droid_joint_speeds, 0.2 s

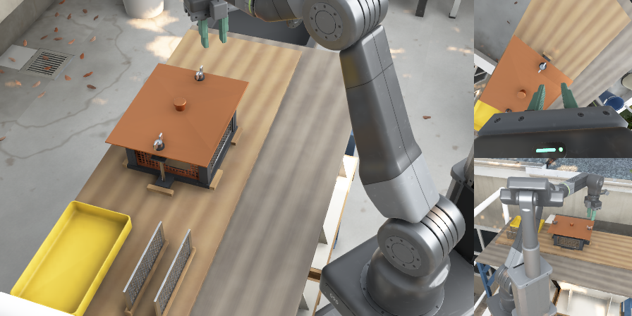R joints 77 38 51 0 91 22, 128 -586 1101, 0 0 -100, -99 15 0, 32. Torso joints 418. Camera 689 357 1894, -37 -57 -73, -83 55 -1

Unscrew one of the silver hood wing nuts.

[-0.09, 0.39, -0.41, 0.01, 0.05, 1.00, 0.71, 0.000]
